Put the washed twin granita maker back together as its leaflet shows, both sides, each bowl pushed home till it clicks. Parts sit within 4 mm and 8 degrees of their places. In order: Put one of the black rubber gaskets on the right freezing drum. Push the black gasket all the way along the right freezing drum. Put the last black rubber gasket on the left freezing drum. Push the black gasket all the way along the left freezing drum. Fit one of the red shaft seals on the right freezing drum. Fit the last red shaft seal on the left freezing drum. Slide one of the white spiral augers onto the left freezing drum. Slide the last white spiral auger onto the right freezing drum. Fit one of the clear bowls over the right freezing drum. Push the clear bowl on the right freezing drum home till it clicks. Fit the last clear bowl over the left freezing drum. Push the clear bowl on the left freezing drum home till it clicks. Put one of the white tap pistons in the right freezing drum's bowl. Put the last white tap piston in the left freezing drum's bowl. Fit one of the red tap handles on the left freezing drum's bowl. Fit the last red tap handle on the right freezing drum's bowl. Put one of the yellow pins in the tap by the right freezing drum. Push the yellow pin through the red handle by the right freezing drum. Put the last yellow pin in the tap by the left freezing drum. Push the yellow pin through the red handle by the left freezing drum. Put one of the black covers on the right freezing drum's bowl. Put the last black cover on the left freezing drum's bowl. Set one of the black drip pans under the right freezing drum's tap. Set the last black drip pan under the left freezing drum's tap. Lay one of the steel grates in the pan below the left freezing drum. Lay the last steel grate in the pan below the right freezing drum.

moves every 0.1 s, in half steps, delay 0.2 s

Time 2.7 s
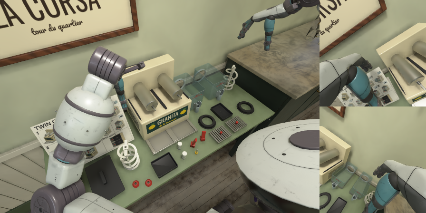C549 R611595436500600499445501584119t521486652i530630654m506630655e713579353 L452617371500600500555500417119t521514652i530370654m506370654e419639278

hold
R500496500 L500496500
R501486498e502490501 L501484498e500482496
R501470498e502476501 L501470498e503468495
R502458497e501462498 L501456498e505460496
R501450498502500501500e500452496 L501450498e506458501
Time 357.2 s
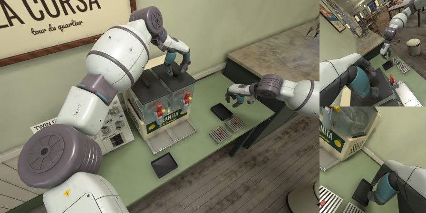C549 R602673408508599507447498585008t521538653i523580655m509554593e711618322 L516605397499600503414500449036t522471654i534414654m509414655e451577285

R503496502
hold
hold
hold
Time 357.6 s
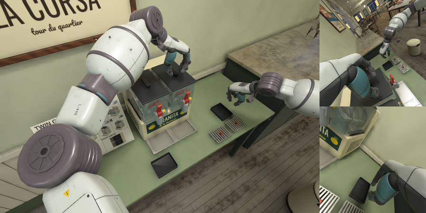C549 R604672409512599507449500586008t521538653i523580655m509554593e710620323 L516605397499600503414500449036t522471654i534414654m509414655e451577285

Rt500497501i500505500m500500501
Rt499479503i499520500m499503511
Rt498452499i498555491m497533540
Rt499437487i503568480m496573543
Rt499444479i503551480m498593523
Rt501467480i507522487
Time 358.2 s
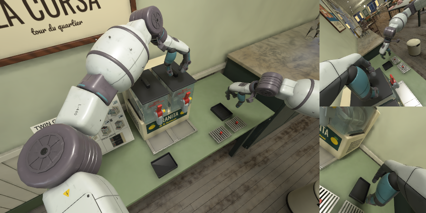C549 R603672409512599507449500586047t520515656i522605655m507561611e710620323 L516605397499600503414501449036t522471654i534414654m509414655e451577285

Rt501484487i505511492
Rt502494494i504506495m501514494
Rt501497496
hold
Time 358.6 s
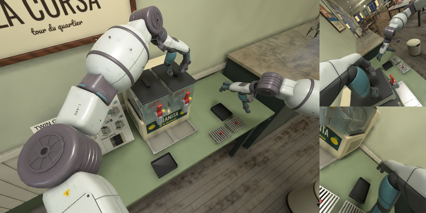C549 R603672409512599507449500586119t521459634i528656634m505652635e710620323 L516605397499600503414501449036t522471654i534414654m509414655e451577285

Ri500500499m500501499
R499504502t500502501i500496503m500497502 L500502496500498500500
R492522509t500506505i500492507m500494506 L496510482499490497500
R485544519t500508509i500490510m500491509 L493518464500482496500
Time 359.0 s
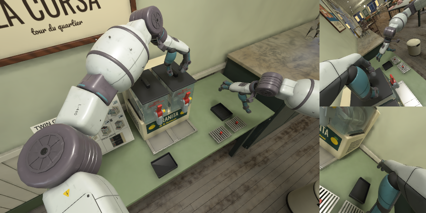C549 R603672409512599507449500586119t521456630i530660631m506660632e710620323 L516605397499600503414501449036t522471654i534414654m509414655e451577285

R479568529t500511509i500489509m500490509 L488528447501474494500
R475582536t500511509i500489509m500489509 L488534436500468491500
R472586537500500500500t500510506i500489508m500489508 L489538430499464490500
R476582535m500489508 L487536429499464490500e435506415
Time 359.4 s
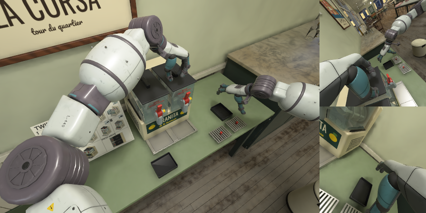C549 R601678411512599507449500586119t521463638i530651639m506653639e705628324 L515608392500600503419502441036t522471654i534414654m509414655e443579277

R482564529t500504502i500494504m500495504 L487536429501464489500e441502417
R487544518t500502501i500496502m500496502 L487538426501464489500e448506418
R495520509t500503502m500498501 L487540421502466488500e451512415
R497506501500500500500t500501501i500497501m500497501 L488540420503466486500
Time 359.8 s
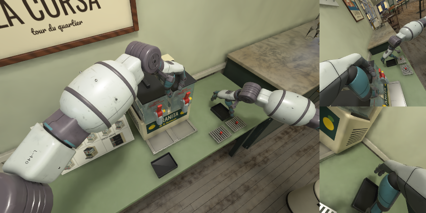C549 R595697420511599506449501586119t521476646i530639649m506639650e696641326 L512617375507600505441508420036t522471654i534414654m509414655e429581259

Rt500500499i500496502m500497501 L486542419503466486500
R500500500t500501500i501500500m499500500 L485542420503466486500
Rt500502501i500501499m499500500 L481546423503466486500
Rt500506503i500499500m500499500 L478548428506468485500
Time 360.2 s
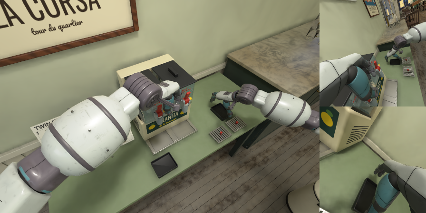C549 R595700421511599506449501586119t521478647i530634651m506636651e695642326 L510625359514598511464515408036t522471654i534414654m509414655e419584241

Rt500501501i500501500m500501500 L466548442507468483500
Rt500501500i500501500m501500500 L453550457508468482500e485548413
Rt500498500m500501500 L439552477511470481500
L429556492513472482500
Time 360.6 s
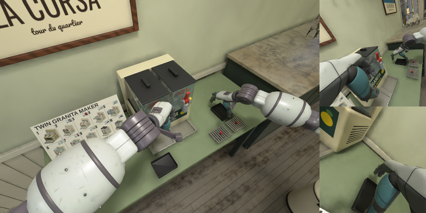C549 R595700421511599506449500586119t521482649i530634650m505635651e695642326 L506634345520596519487522403036t522471654i534414654m509414655e413594221

L417560504514472480500
L409562511514474478500
L405564513513478477500
L405564513514482478500e507540442
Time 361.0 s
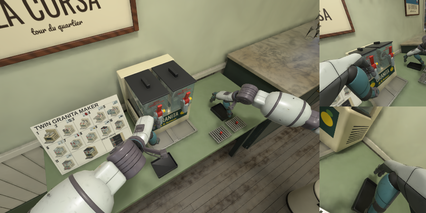C549 R595700421511599506449500586119t521480649i530635650m506636651e695642326 L493645341528590532512530405036t522471654i534414654m509414655e412606204

L408562513515486477500
L413558511514488478500
L431548509512490484500
L450534507509494489500
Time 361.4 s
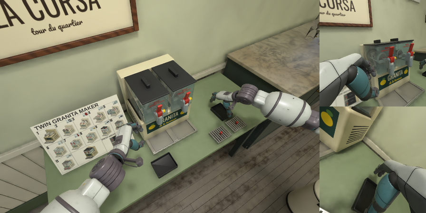C549 R595700421511599506449500586119t521479649i530635650m506636651e695642326 L471659345538580547533536413036t522471654i534414654m509414655e413614191

L475518504
L492506502501498498500
hold
hold
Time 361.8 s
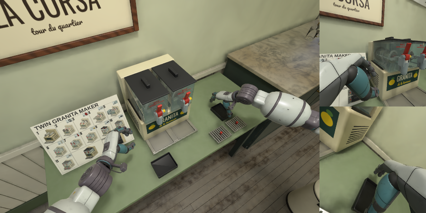C549 R595700421512599506449500586119t521479649i530635650m506636651e695642326 L460667346543573553540538416036t522471654i534414654m509414655e415620186

R500516500
R500530500
R502540501
R502538501
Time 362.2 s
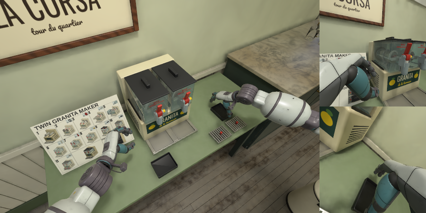C549 R595701421511599506449500586119t521479649i530635650m506636651e694643326 L460666346543573554540538417036t522471654i534414654m509414655e415621187

R500530500
R500520500
R500510500
hold
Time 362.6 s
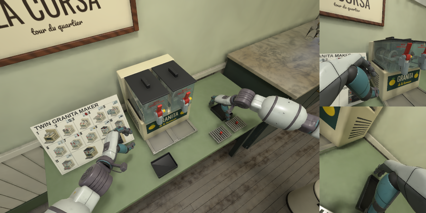C549 R595709421511599506449501586119t521479649i530635650m506636651e693646325 L460666346543573554540538417036t522471654i534414654m509414655e415621187

Rt501501500
Rt502504502i500499501m500498501
Rt501508504i500496503m500495503
Rt501511505i500492504m500492503
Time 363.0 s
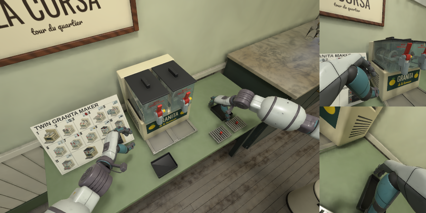C549 R595709421512599505449501586119t520479648i530635650m506636651e693646325 L460666346543573554540538417036t522471654i534414654m509414655e415621187

Rt501513504i500490503m500490502
R502504501t501509503i500491502m500490501
Ri500497500m500496500
Rt501509503i500497500m500497500
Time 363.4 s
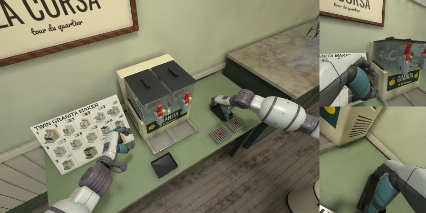C549 R595709421512599505449502586119t520482650i530630654m506629654e693646325 L460666346543573554540538417036t522471654i534414654m509414655e415621187

Rt501507502i500497501m500499500
Rt501517504i500491502m500495500
Rt501527506i500484503m500492501
Rt502530505i500484502m500492500
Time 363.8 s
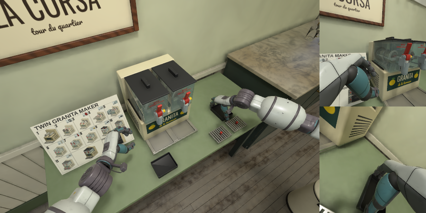C549 R595709421512599505449502586119t520484651i530623655m506623654e693646325 L460666346543573554540538417036t522471654i534414654m509414655e415621187

Rt502531506m500492500
R501506503i499485502
R501496503
R499482502
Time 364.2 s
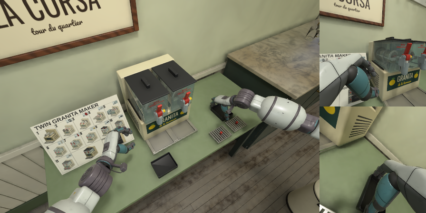C549 R595709420512599505449502586115t520485651i530620655m506620655e693646325 L460666346543573554540538417036t522471654i534414654m509414655e415621187

R499468502
R500458500
R501458498
R500466500
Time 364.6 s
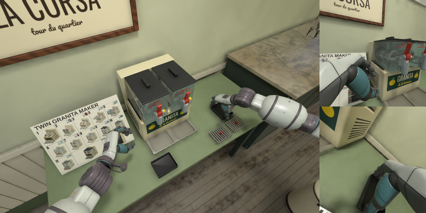C549 R595706421512599506449501586115t521486652i530621655m506621655e694645325 L460666347543573554540538417036t522471654i534414654m509414655e415621187

R500480500t500528505i500483502
hold
hold
hold
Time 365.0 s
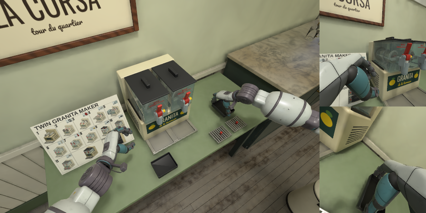C549 R595699421512599506449500586115t521486652i530621655m506622654e695642326 L460666346543573554540538417036t522471654i534414654m509414655e415621187

R492500491500492500500e503490502
R481498480500482500500
R469496469500474500500
R463498461500468500500
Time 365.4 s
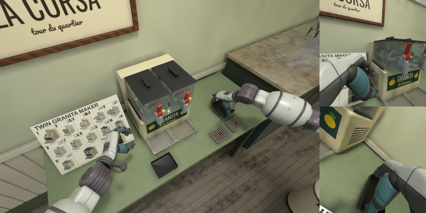C549 R594699419511599507445500584115t521486652i530621655m506622654e695642326 L460666347543573554540538417036t522471654i534414654m509414655e415621187

R459496459500466500500
R457496458500464500500t499528505
R457496455500464500500
R457496455500464500500
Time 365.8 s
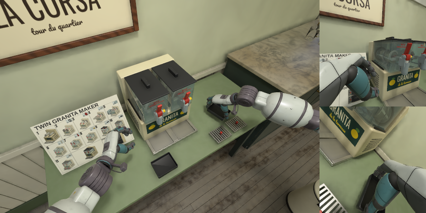C549 R587698412510599509430500571115t521486652i530621655m506622654e696640327 L460666346543573554540538417036t522471654i534414654m509414655e415621187

R458496456498464499500
R458496456498464499500
R457496458498464499500
R457498455498462499500
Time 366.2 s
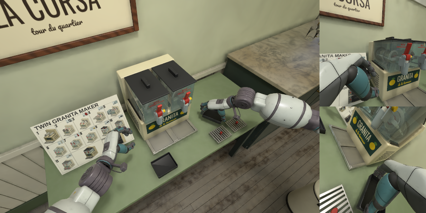C549 R576697402508599513412501547115t520486652i530621655m506622654e695639328 L460666346543573554540538417036t522471654i534414654m509414655e415621187

R456496457500462500500
R456496457500464500500
R458496456498464499500
R458496456498464499500
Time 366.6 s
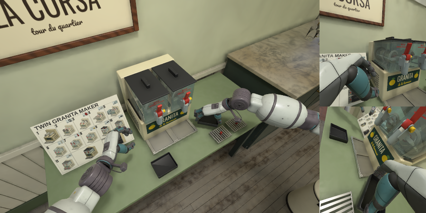C549 R568696393505599515403501524115t520486652i530621655m506622654e692640330 L460666346543573554540538417036t522471654i534414654m509414655e415621187

R457496458498464499500
R457498458498464499500
R457496458498464499500
R457496455498464499500
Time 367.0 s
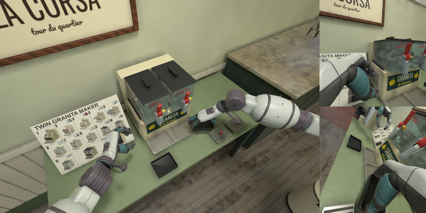C549 R558695383501599515400502493115t520486652i530621655m506622654e687642333 L460666346543573554540538417036t522471654i534414654m509414655e415621187

R458496456498464499500
R456500459498464499500
R449502472498466499500
R445510487498468499500
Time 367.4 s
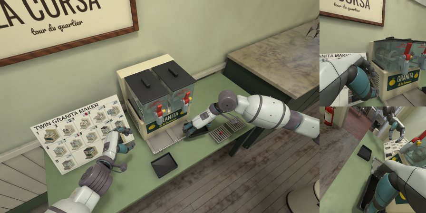C549 R550695374498599515405502470115t520486652i530621655m506622654e679646336 L460666346543573554540538417036t522471654i534414654m509414655e415621187

R449518517500480500500e436514524
R458526543500492500500e443510520
R468524549500498500500
R477520540
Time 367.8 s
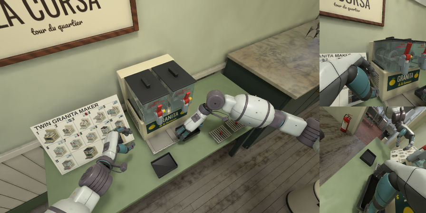C549 R539697372495599514414503450115t520486652i530621655m506622654e666650341 L460666346543573554540538417036t522471654i534414654m509414655e415621187

R487510523
hold
hold
hold
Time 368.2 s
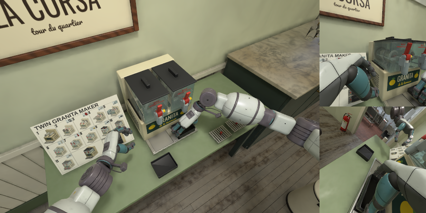C549 R533701380495599513414502449115t520486652i530621655m506622654e658651343 L460667347543573554540538417036t522471654i534414654m509414655e415621187

R500506504501502498500
R495510509
R496512507499502497500
R498512503
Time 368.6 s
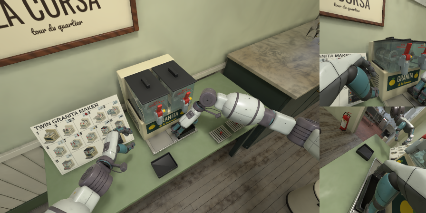C549 R533702380495599514414503449115t520486652i530621655m506622654e658651343 L460666346543573554540538417036t522471654i534414654m509414655e415621187

R500514500
R500514500
hold
Rt501527505m500490501
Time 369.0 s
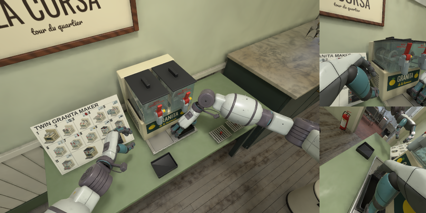C549 R533705381497599514413504450115t520486652i530621655m506622654e656652343 L460666346543573554540538417036t522471654i534414654m509414655e415621187

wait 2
R500502500t500513503i500492501m500495500
Rt499500500i500501500m500500499
R500502500501500498500t500499500m500501500
Rm500501500
Rt500500499i500500501m500501500
Rt500499499i500501500m500501500
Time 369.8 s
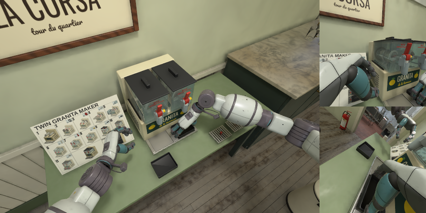C549 R533705381496599514413504450118t520484651i530623655m506623654e656653343 L460666346543573554540538417036t522471654i534414654m509414655e415621187

Rt500495497i500504499m500505500
Rt501491496i500508497m500510499
Rt501495497i500509496m500509498
Rt501500499i500510495
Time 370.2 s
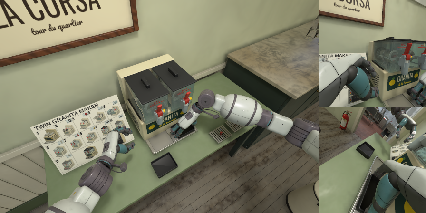C549 R533705381497599514413504450119t520481649i530624655m506627654e656653343 L460666346543573554540538417036t522471654i534414654m509414655e415621187

Rt501503501i500511494
Rt500504502i500512493
Ri500503498
Rt500502502i500498501
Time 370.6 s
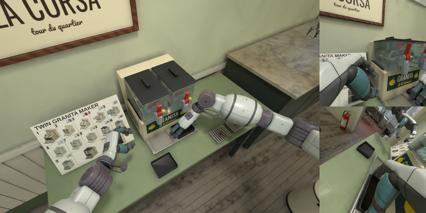C549 R533706382497599514413504450119t521479647i530633652m506634653e656653343 L460666346543573554540538417036t522471654i534414654m509414655e415621187

hold
R502488497 L496506495499500502500
R504468493i500499501 L490516485500500504500
R509454484 L481526473498502508500
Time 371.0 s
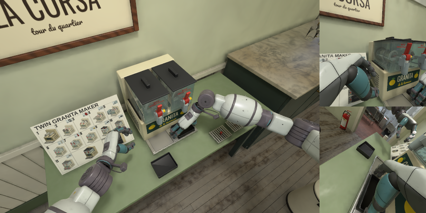C549 R533705381497599514413504450119t521481650i530635651m506634653e656653343 L460667346543573554540538417036t522471654i534414654m509414655e415621187

R515454474 L473538462495502513500
R524460458 L468542459494502515500
R529470441 L471546458495504513500
R518482427502500501500t500498499i500502499m500502499 L474538465496504511500
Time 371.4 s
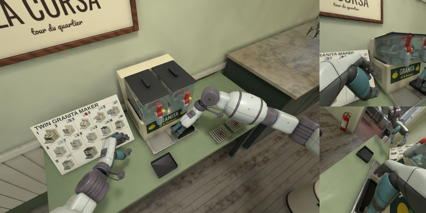C549 R535697378497599514413505450119t521482650i530634651m506634653e659650343 L456672341539576552537538416036t522471654i534414654m509414655e415619182

R491492419504500505500 L481530473495502509500
R462504417508498507500 L488518484
R444512420508498509500e482526492 L494508494499500502500
R435516424508498509500 L498504499499500502500
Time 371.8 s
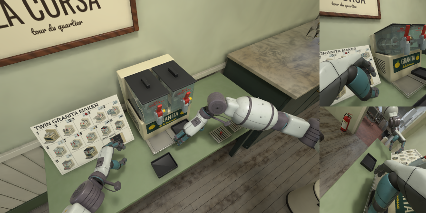C549 R537693361495598517413504450119t521480649i530636651m506636652e667649340 L450681333533581548532538413036t522471654i534414654m509414655e416617177

R434514426510498510500
R435514424510498510500
R436514425510500510500
R437516428511498509500
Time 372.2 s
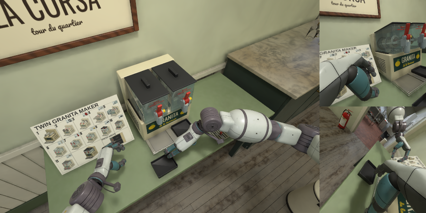C549 R524695347489597523414502450119t521480649i530636650m506636652e661656338 L450682333532582548532538413036t522471654i534414654m509414655e416617176

R438514431511498509500
R447512440508498509500
R462510453505500507500
R477506471504500505500
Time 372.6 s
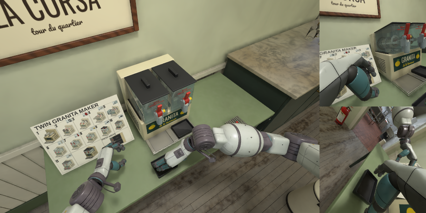C549 R509698330482593531414501449119t521480649i530636650m506636652e651666334 L450682333532582548532538413036t522471654i534414654m509414655e416617176

hold
hold
hold
R500500500
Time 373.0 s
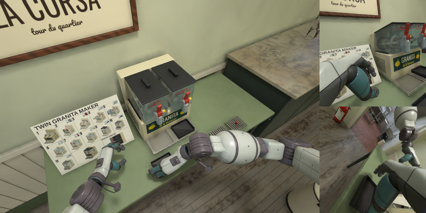C549 R505699325480592534414500449119t521480649i530636650m506636652e647671331 L450681333532582548532538413036t522471654i534414654m509414655e416617176

R500502500
R500514500
R500530500
R501538498
R501536498
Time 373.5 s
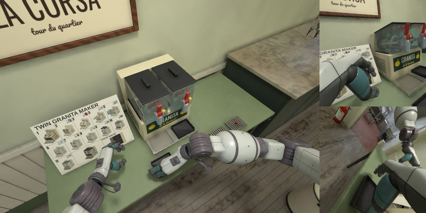C549 R505700325480592534414499449119t521480649i530636650m506636652e647671331 L450681333532582548532538413036t522471654i534414654m509414655e416617176

R500530500
R500522500
R500510500
hold
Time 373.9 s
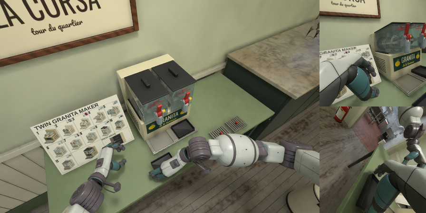C549 R505708325480592533414500449119t521480649i530636650m506636652e648673328 L450681333532582548532538413036t522471654i534414654m509414655e416617176

hold
Rt500506503i500494503m500496502
Rt500509504i500491504m500493503
Rt500512503i500488503m500490502
